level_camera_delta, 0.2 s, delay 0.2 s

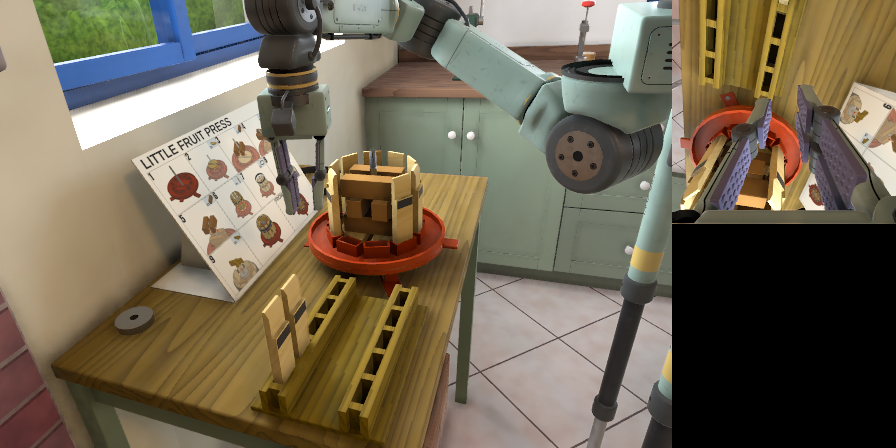R -63 267 611, 0 100 0, -99 0 12, 23. Base. Camera 1259, -3 46 89, 100 7 0

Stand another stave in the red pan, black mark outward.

R483510411499522500500
